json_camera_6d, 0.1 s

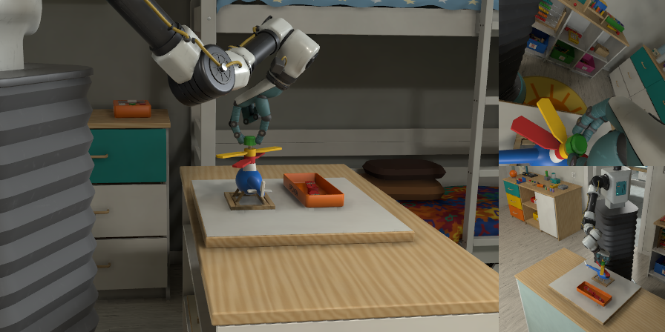R 2 -63 1534, -1 98 20, -95 -8 32, 23, tips 16 28 124, 24 66 126, 6 65 125, -10 43 56, -22 42 51. Base. Camera 419, 2 -98 -20
{"arm": {"position": [0.002, -0.063, 1.534], "rotation": [-0.326, 0.185, -0.927, -0.945, -0.076, 0.317], "gripper": 0.023, "thumb": [0.016, 0.028, 0.124], "index": [0.024, 0.066, 0.126], "middle": [0.006, 0.065, 0.125], "ring": [-0.010, 0.043, 0.056], "little": [-0.022, 0.042, 0.051]}, "base": [0.000, 0.000, 0.000]}

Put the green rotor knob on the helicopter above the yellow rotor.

{"arm": {"position": [0.002, -0.063, 1.534], "rotation": [-0.523, 0.163, -0.836, -0.852, -0.115, 0.511], "gripper": 0.008, "thumb": [0.016, 0.038, 0.122], "index": [0.023, 0.061, 0.124], "middle": [0.006, 0.060, 0.123], "ring": [-0.010, 0.043, 0.056], "little": [-0.021, 0.041, 0.051]}, "base": [0.000, 0.000, 0.000]}
